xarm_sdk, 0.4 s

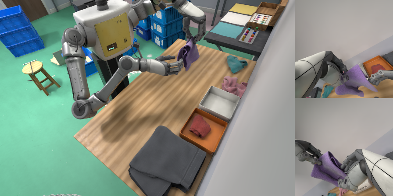R 573 66 1151, 5 98 -17, 100 -5 0, 32, tips 15 27 134, 25 76 135, 6 75 135, -11 77 131. L 595 137 1232, 8 4 -100, -91 -40 -9, 1, tips 18 -45 133, 25 -63 135, 7 -62 135, -11 -57 131. Base. Camera 955 -396 1601, -51 36 -78, 64 76 -7
right.set_servo_cartesian([573.3, 65.6, 1150.7, 179.1, -80.0, 88.3])
right.set_gripper_position(264)
right.move_thumb(14.7, 27.1, 133.8)
right.move_index(24.8, 75.7, 135.1)
right.move_middle(6.4, 75.4, 135.2)
right.move_ring(-10.9, 76.7, 131.3)
left.set_servo_cartesian([594.6, 136.6, 1232.4, -174.9, 0.3, -66.2])
left.set_gripper_position(11)
left.move_thumb(17.7, -44.9, 133.2)
left.move_index(25.2, -62.5, 135.1)
left.move_middle(6.8, -62.4, 135.1)
left.move_ring(-10.9, -57.2, 131.0)
base.move(0.0, 0.0, 0.0)

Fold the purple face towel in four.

right.set_servo_cartesian([572.1, 84.3, 1148.7, 179.8, -80.8, 87.1])
right.set_gripper_position(284)
right.move_thumb(14.8, 25.2, 133.8)
right.move_index(24.8, 75.9, 134.9)
right.move_middle(6.4, 76.8, 135.2)
right.move_ring(-10.9, 76.6, 131.4)
left.set_servo_cartesian([594.2, 136.4, 1232.5, -174.9, 0.3, -66.2])
left.set_gripper_position(0)
left.move_thumb(18.7, -57.6, 128.8)
left.move_index(23.6, -53.6, 132.1)
left.move_middle(6.5, -57.4, 133.0)
left.move_ring(-10.9, -57.1, 131.0)
base.move(-0.1, -0.3, 0.0)
